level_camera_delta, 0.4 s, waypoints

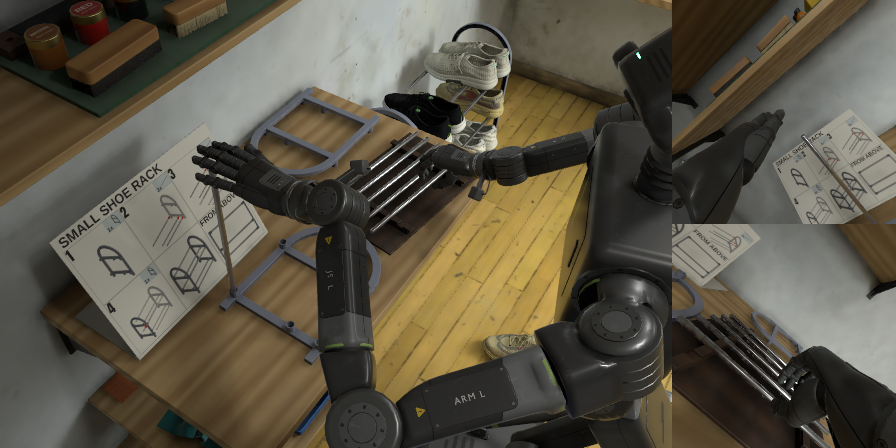R 227 1108 1192, -33 90 30, -76 -44 49, 21, tips 15 29 125, 21 65 125, 4 65 125, -13 65 121, -27 68 109. L -149 779 794, -46 83 32, 68 56 -48, 30, tips 55 -104 75, 27 -144 96, 5 -154 102, -18 -145 98, -39 -120 89. Base. Camera 1170, 0 73 69, 100 0 0

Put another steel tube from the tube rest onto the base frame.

R490525505500500500492t500506500i500496500m500496500r500497500l500496500 L500500500500500500501t500500500m500501501l499498497 B500500500
